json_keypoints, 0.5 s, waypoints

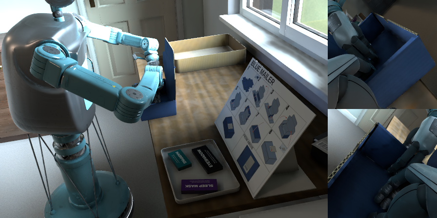R 430 20 767, 1 0 -100, 10 99 0, 18, tips 15 30 124, 21 63 125, 4 63 125. L 432 159 774, 0 0 -100, -8 100 0, 46, tips 15 -23 124, 21 -85 126, 4 -83 125. Base. Camera 415 -1221 1457, 3 86 -50, 99 -10 -10
{"right": {"points": [429.4, 20.2, 887.5, 428.2, 1.2, 767.5, 432.1, 39.1, 767.5], "thumb": [14.8, 30.2, 124.2], "index": [20.8, 63.4, 125.2], "middle": [4.4, 63.1, 125.0]}, "left": {"points": [432.0, 158.8, 893.8, 429.5, 191.6, 773.8, 434.9, 126.0, 773.8], "thumb": [15.3, -23.1, 124.2], "index": [21.1, -84.9, 125.7], "middle": [4.0, -83.0, 125.4]}, "base": [0.0, 0.0, 0.000]}

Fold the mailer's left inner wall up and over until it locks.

{"right": {"points": [427.9, 18.3, 873.8, 425.8, -0.9, 753.9, 429.8, 37.0, 753.8], "thumb": [19.2, 30.4, 124.7], "index": [21.4, 63.9, 125.6], "middle": [4.4, 63.2, 124.7]}, "left": {"points": [432.9, 159.2, 892.5, 430.4, 188.4, 772.5, 435.2, 130.4, 772.5], "thumb": [15.0, -30.6, 124.1], "index": [21.1, -84.5, 125.7], "middle": [4.0, -81.0, 125.4]}, "base": [0.0, -0.1, 0.000]}
